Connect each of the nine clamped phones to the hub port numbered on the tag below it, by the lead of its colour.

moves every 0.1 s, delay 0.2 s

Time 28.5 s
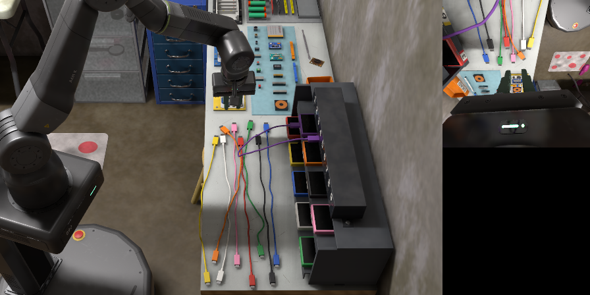C550 R507761511496598519402500481022e443640481

R491520504499481500500
R493521503499481500500
R495521502500483499500
R497519500500485499500
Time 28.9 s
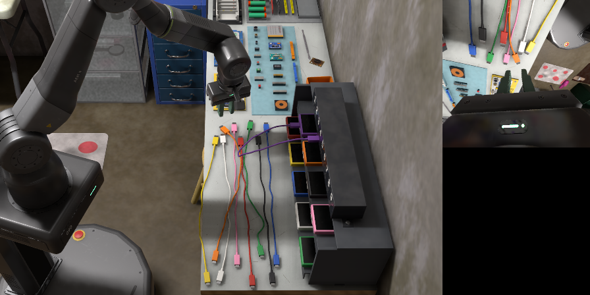C550 R504769513492598516410500457022e447644485

R499515499499487500500
R499512500499490500500
R499508500500494499500
R498506499500497499500
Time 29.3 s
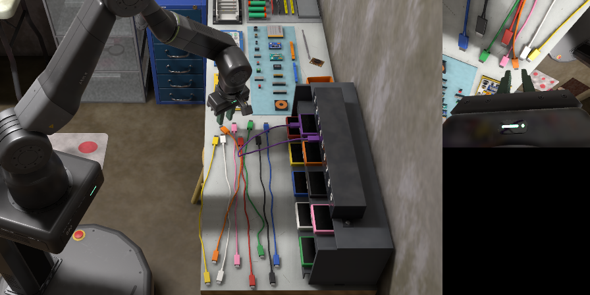C550 R504776513489598514420499440022e451649488

R499503499500498500500
R499501499
R499500499
hold
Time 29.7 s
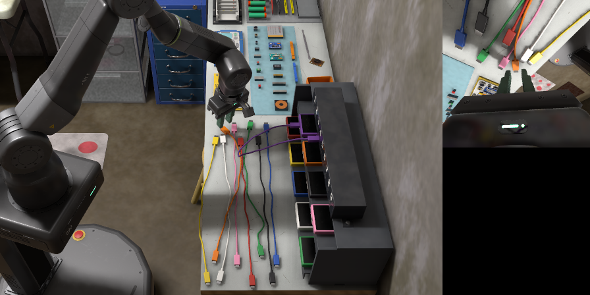C550 R504779513489599513422500437022e452650489

hold
R497506502499502498503
R495514504497503496500
R496517503496502495500
R498515500497501496500
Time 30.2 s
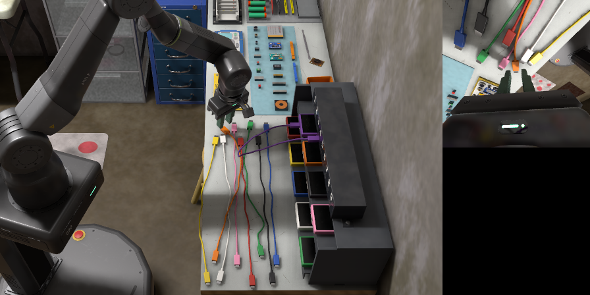C550 R503781514491599512421500439024e451651491

R502509494499501498500
R506502491
R504499493
R501499497
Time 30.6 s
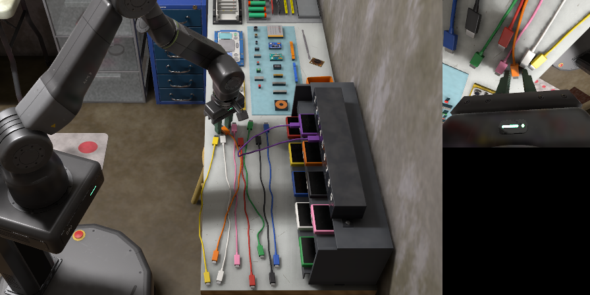C550 R504786512495600509420502440025e453653492

hold
R499499500500500500475
hold
hold
